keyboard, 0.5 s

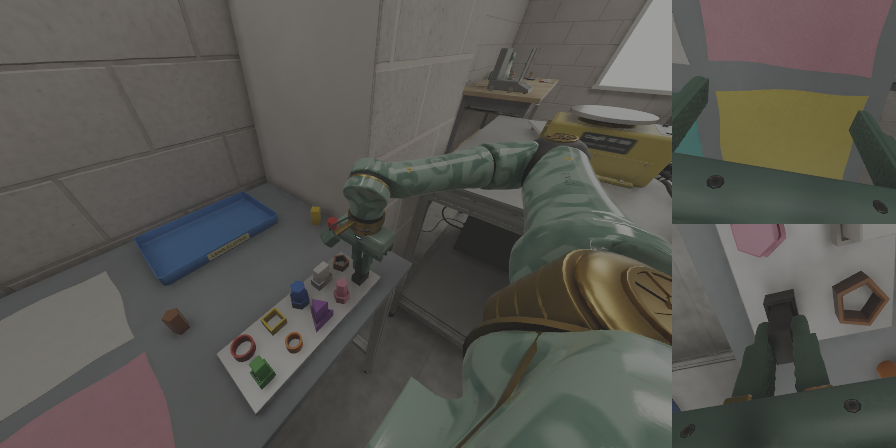R 58 399 335, 1 100 0, -75 1 67, 14. L -443 280 -58, 1 100 -1, 61 -1 -79, 110. Base. Camera 460, 0 63 77, 100 0 0

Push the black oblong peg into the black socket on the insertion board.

R> f11 x14
